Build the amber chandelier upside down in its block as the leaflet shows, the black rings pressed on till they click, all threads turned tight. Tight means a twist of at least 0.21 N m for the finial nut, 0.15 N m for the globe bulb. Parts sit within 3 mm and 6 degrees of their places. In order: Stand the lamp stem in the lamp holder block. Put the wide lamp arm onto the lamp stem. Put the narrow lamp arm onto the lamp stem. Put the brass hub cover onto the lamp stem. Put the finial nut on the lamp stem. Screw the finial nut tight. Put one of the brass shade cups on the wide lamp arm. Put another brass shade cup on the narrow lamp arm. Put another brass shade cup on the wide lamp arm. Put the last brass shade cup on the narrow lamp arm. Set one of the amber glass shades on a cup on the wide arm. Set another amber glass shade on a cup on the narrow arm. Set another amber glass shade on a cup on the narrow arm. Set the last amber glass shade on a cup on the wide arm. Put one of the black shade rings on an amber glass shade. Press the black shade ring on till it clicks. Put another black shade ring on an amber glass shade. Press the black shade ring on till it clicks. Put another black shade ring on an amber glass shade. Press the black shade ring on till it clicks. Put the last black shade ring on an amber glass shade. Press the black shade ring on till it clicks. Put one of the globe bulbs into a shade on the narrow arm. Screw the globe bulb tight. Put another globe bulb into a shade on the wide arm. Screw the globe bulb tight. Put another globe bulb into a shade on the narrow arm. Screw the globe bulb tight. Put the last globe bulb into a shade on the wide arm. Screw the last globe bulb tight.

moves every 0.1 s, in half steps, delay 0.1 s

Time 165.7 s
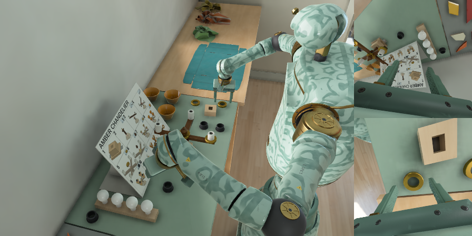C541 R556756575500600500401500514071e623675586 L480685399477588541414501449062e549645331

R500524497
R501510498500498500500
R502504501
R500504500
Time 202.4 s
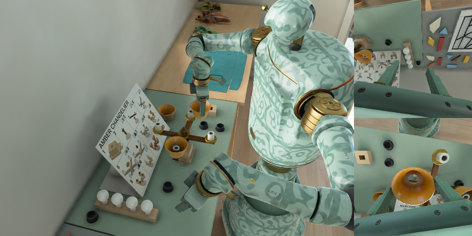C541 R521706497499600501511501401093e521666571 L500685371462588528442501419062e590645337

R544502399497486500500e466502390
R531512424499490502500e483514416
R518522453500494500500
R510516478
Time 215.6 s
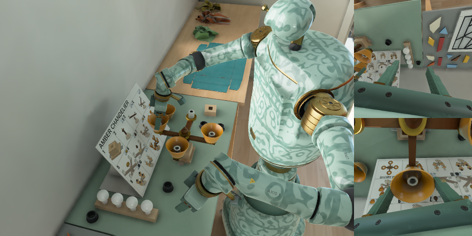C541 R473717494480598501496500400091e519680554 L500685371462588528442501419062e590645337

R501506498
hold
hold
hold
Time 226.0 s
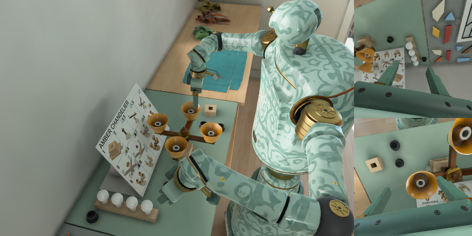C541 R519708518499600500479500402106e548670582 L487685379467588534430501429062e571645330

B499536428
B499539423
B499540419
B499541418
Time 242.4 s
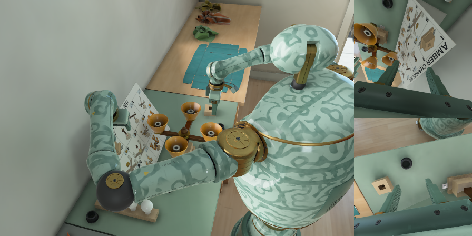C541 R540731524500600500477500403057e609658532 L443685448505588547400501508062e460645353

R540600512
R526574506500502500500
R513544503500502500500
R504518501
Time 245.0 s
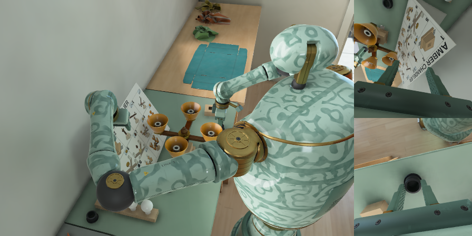C541 R547757526499600500474500404036e614674530 L443685448505588547400501508062e460645353

R494440485e500460513
R485414467
R476400450
R472392439
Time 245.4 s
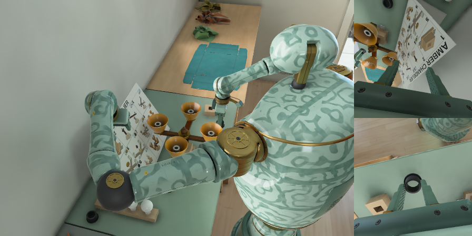C541 R546746523499600500474500404036e614667532 L443685448505588547400501508062e460645353

R470390435
R469390434
R469394434
R469402436
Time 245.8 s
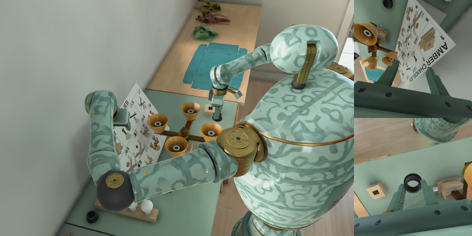C541 R540723510499600500474500404036e607654532 L443685448505588547400501508062e460645353

R471416438
R467444429
R463472421
R462492417
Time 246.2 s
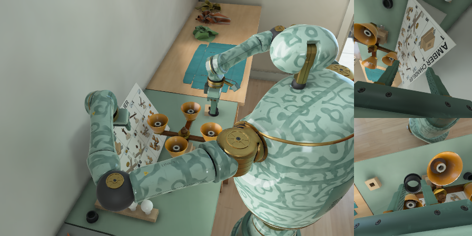C541 R533706496499600500474500403036e597641529 L443685448505588547400501508062e460645353

R463504421
R474518443
R485526467
R493520487
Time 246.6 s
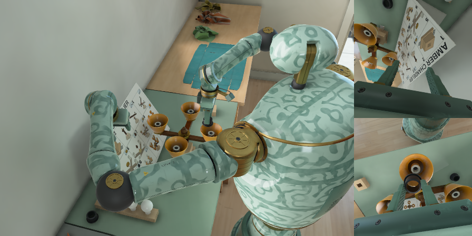C541 R526706480500600500474500403036e584640522 L443685447505588547400501508062e460645353

hold
hold
hold
R503500500
R507504498
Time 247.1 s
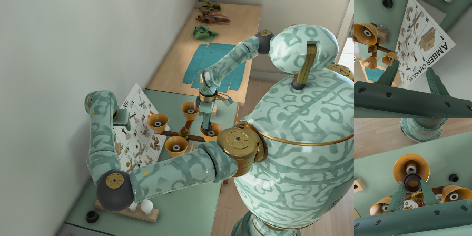C541 R525709479499600500474500403036e582642521 L443685448505588547400501508062e460645353

R510506498
R510506498
R508508496
R508508496
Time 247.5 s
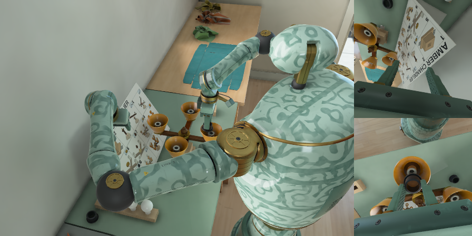C541 R526710478499600500474500403036e583642521 L443685448505588547400501508062e460645353

R508506496
R510506498
R510506498
R507506498
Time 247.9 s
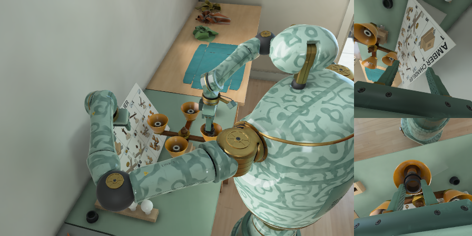C541 R528712478499600500474500403036e584643522 L443685448505588547400501508062e460645353

R507506498
R508508496501500498500
R507508498
R506508499
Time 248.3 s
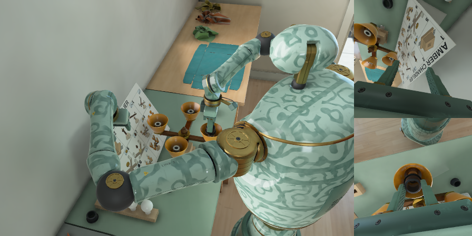C541 R529714477500600500474500403036e584644522 L443685448505588547400501508062e460645353

R503510500
R503510500
R501510498
R501510498
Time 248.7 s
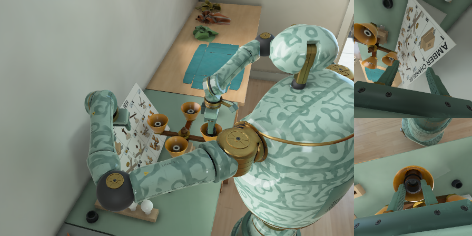C541 R530716477500600500474500403036e584645522 L443685448505588547400501508062e460645353

R500510500
R500510500
R500510500
R501510498
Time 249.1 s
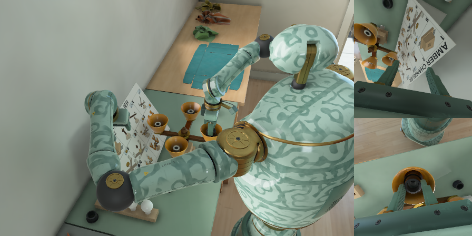C541 R530718477500600500474500403036e584647522 L443685448505588547400501508062e460645353

R501510498
R500510500
R500510500
R501510498
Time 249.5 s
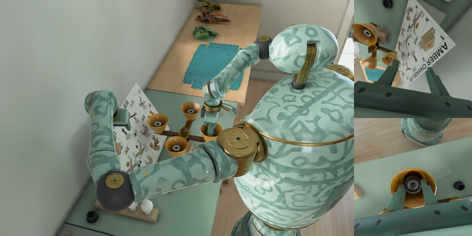C541 R530720477500600500474500404036e584648522 L443685448505588547400501508062e460645353

R503508500
hold
hold
hold
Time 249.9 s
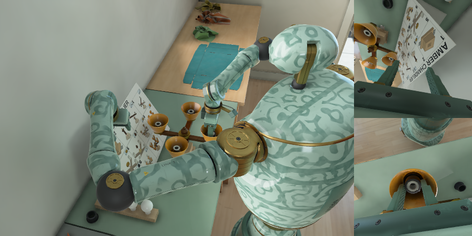C541 R530722477500600500474500403036e584649522 L443685448505588547400501508062e460645353

R500502500502500501510
R500502500502500501506
R500500500500500500500
hold
hold
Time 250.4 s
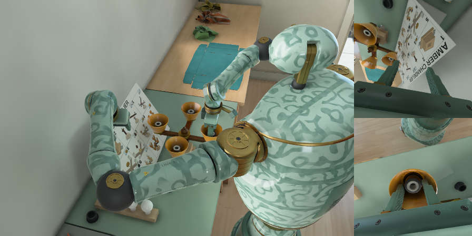C541 R530722477500600501474501403042e584649522 L443685448505588547400501508062e460645353

hold
R500494500
R501482498
R501478498
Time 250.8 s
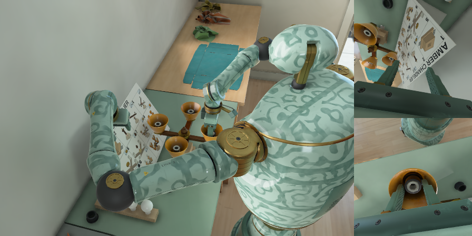C541 R530722477500600500474500403042e584649522 L443685448505588547400501508062e460645353

hold
hold
R500498500
hold
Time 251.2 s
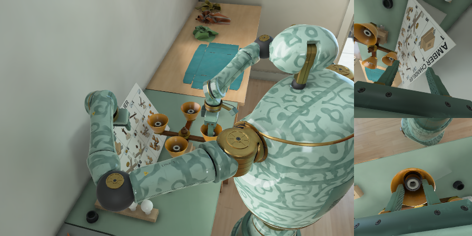C541 R530719477500600500474500403042e584647522 L443685448505588547400501508062e460645353

hold
hold
R502500501500500500489
hold
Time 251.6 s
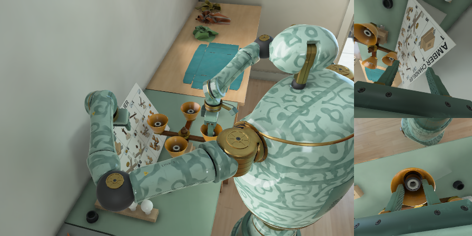C541 R530719477500600500474500403042e584647522 L443685448505588547400501508062e460645353

hold
R501504498
R501510498e502516501
R504514498
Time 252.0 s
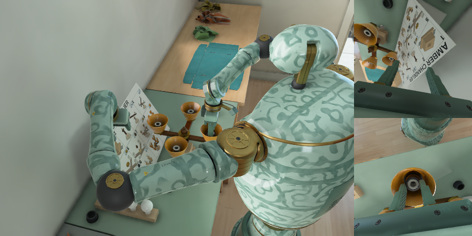C541 R530719477500600500474500403031e584647522 L443685448505588547400501508062e460645353

R506514499
R504514498
R503516500
R500520500
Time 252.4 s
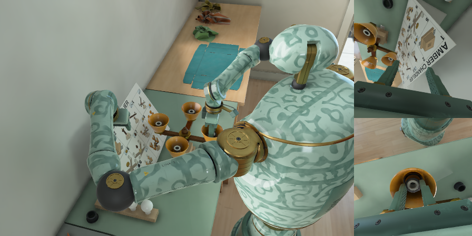C541 R530721477499600501474500403031e584650522 L443684448505588547400501508062e460645353

R500524500
R500526500
hold
hold
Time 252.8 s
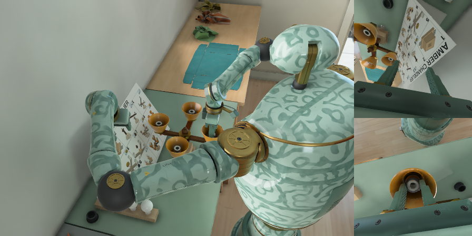C541 R531722477499600501474501403031e584650522 L444684447505588547400501508062e460645353

R499492502 L478508477492500501500
R500460503 L456516449482500503497
R505434507 L438522424473500504500
R515428517500500503500 L434528410469500503500
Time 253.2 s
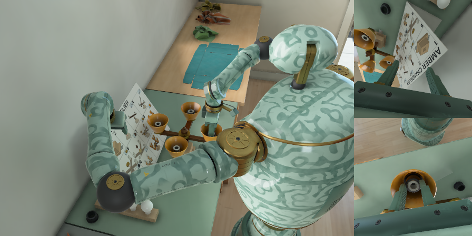C541 R530719477500600501474500403031e584648522 L439686443504591542400501508059e460645352

R530442542502498507500 L440546418472500503500
R545458568503496513500 L450566434477498502500
R561466590503496515500 L457590445477498502500
R569468602505496517500e638506543 L460604447480500502500
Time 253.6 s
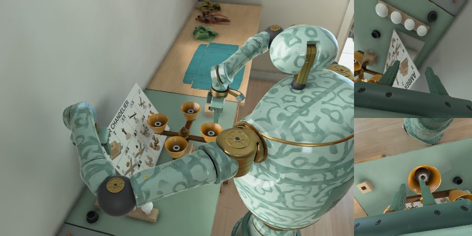C541 R536706486494600502475500403031e596639528 L426696426503597524400501508059e461646350

R572466605506496518500e648512530 L462614448482500503500
R574466606505496517500 L460618447482500503500
R572468608505496517500 L460618447482500503500
R572468608505496517500 L462618451483500502500
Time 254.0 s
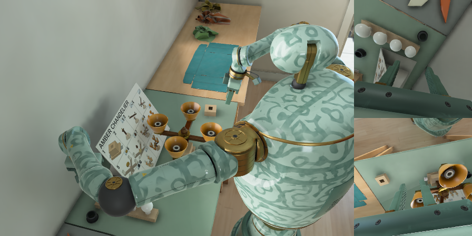C541 R551699508481598504478500402031e627641535 L418719415502599510400501508059e460650353

R572466608505496517500 L472618465487500503500
R572466608505496517500 L483614476492500504500e490532541
R572466605505496517500 L492592488
R572466605506496518500 L495564496
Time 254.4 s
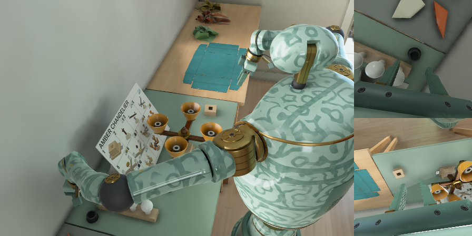C541 R566692530468595506481500402031e656644530 L412744406501600500400501508059e458657361

R567466601505496517500 L498534499
R564468593503496515500
R552474576504496514500
R538482554502498510500
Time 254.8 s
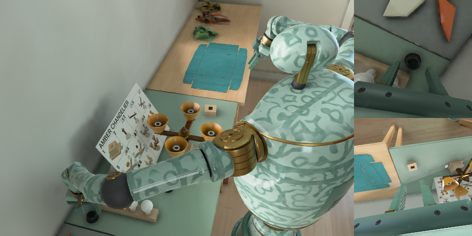C541 R581685552457590507484500401031e671646522 L411753406500600500400500508059e457661364

R519492528502498504500
hold
hold
hold
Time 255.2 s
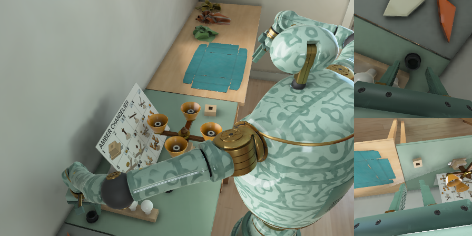C541 R586683559452588508486501401031e674646520 L411753406500600500400500508059e457661364

R501498498
hold
L501508498498500499500
L501524498
R500500500 L501528498
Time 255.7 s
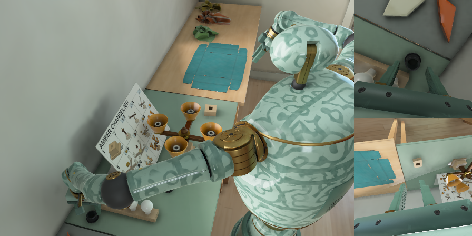C541 R586682559452588508486501401031e674646520 L411754406500600500400500508059e457661365

L501516498
L501504498
L502502501
L502504501500500500460
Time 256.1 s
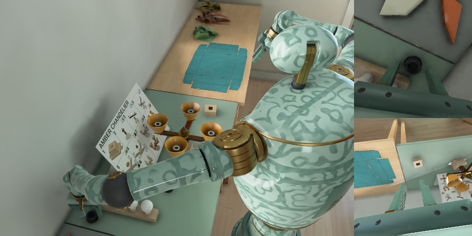C541 R586682559453588508486501401031e674646520 L411758405501600499400501508059e457663366

L500502500500500500460
L500500500500500500461
hold
hold
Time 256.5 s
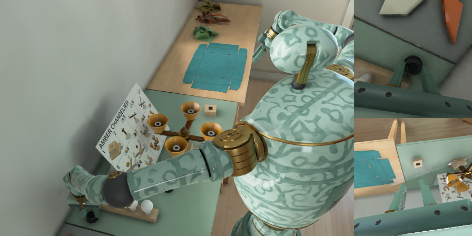C541 R586682559453588508486501401031e674646520 L412758405501600499400501508036e457664367

hold
L500468500
L502434501
L505400504
L507382508
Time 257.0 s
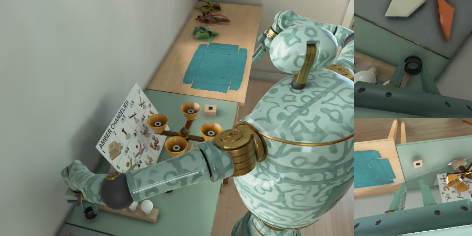C541 R586682559453588508486501401031e674646520 L412749406500600499400500508036e457660363

L512374517
L518372525
L525374536
L530376542e497466503
